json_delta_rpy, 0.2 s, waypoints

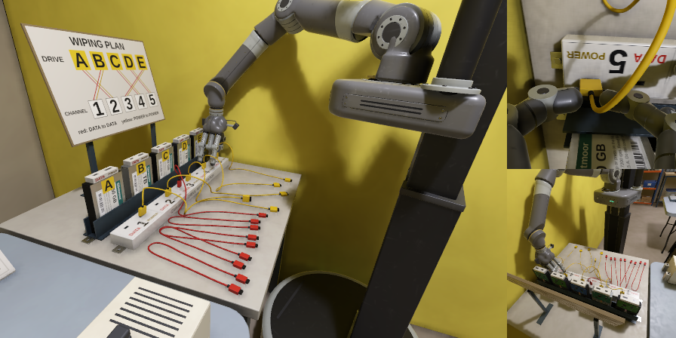R 700 -32 63, 1 -2 -100, -33 94 -2, 16, tips 0 -21 158, 30 95 176, 0 18 161, -30 95 177. Base. Camera -53 755 454, 52 -76 -39, -80 -59 8

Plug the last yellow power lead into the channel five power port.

{"arm": {"position": {"x": -3.0, "y": -0.3, "z": -9.9}, "rotation": {"roll": 0.0, "pitch": 0.3, "yaw": 0.0}, "grip": 0.01, "thumb": {"thumb_x": 0.0, "thumb_y": 12.1, "thumb_z": -6.5}, "index": {"index_x": 0.0, "index_y": 0.5, "index_z": -0.4}, "middle": {"middle_x": 0.0, "middle_y": -19.6, "middle_z": -10.1}, "ring": {"ring_x": 0.0, "ring_y": 0.4, "ring_z": -0.2}}}
